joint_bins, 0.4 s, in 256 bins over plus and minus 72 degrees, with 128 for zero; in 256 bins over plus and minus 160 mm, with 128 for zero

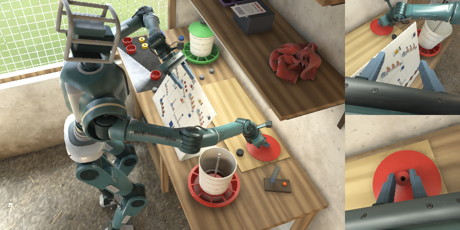R joints 88 29 -115 55 -105 32 41, 732 -262 60, 66 2 -75, 4 -100 1, 28. L joints 97 31 -74 124 -110 64 46, 407 -53 320, 46 -64 -62, -81 -58 0, 68. Torso joints 415. Base. Camera 51 -1108 1346, 18 64 -75, 97 -25 2

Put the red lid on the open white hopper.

135 130 124 133 130 131 131 37 128 128 128 128 128 128 128 157 127 128 128 128
